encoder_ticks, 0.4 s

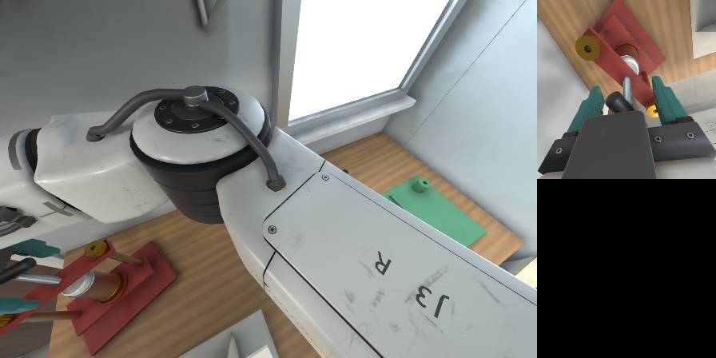R joints -31 89 -88 82 89 -92 -166, 593 566 249, 0 0 -100, -99 -16 0, 70. Torso joints 521. Base. Head -6 54. Camera 515 188 582, 58 -6 -81, -10 -99 0
1693,3060,1043,2980,3056,1004,156,70,521,0,0,2048,1982,2667

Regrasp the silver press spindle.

1692,3060,1043,2980,3056,1003,156,14,521,0,0,2048,1982,2667
